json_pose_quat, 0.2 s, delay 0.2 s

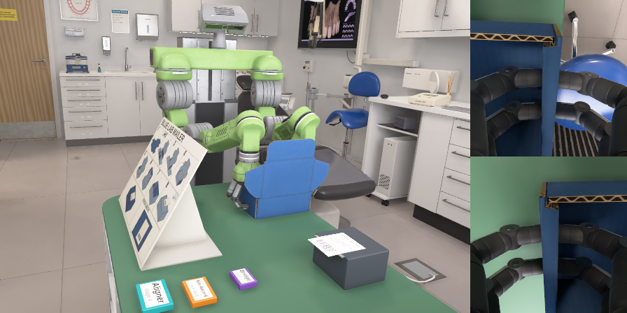R 549 -96 757, 1 0 -100, 0 100 0, 5, tips 19 -9 128, 18 12 128, -18 11 129, -18 -10 129. L 552 86 763, 1 0 -100, -1 100 0, 5, tips 17 11 128, 18 -11 127, -18 -11 127, -18 10 128. Base. Camera 1502 -562 1216, -88 39 -27, 40 92 3
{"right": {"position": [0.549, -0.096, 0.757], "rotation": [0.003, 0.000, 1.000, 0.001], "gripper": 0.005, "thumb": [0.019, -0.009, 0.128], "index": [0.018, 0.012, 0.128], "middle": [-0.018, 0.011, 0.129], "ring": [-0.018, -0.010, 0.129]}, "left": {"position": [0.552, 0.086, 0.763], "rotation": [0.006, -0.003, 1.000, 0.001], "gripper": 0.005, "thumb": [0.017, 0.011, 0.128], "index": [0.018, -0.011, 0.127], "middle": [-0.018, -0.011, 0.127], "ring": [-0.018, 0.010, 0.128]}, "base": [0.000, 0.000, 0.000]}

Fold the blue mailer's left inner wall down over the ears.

{"right": {"position": [0.550, -0.095, 0.758], "rotation": [0.001, 0.004, 1.000, 0.001], "gripper": 0.009, "thumb": [0.019, -0.011, 0.128], "index": [0.018, 0.014, 0.128], "middle": [-0.018, 0.013, 0.129], "ring": [-0.018, -0.012, 0.128]}, "left": {"position": [0.555, 0.082, 0.782], "rotation": [0.014, 0.007, 1.000, 0.000], "gripper": 0.010, "thumb": [0.016, 0.014, 0.129], "index": [0.018, -0.012, 0.127], "middle": [-0.018, -0.012, 0.127], "ring": [-0.018, 0.011, 0.128]}}
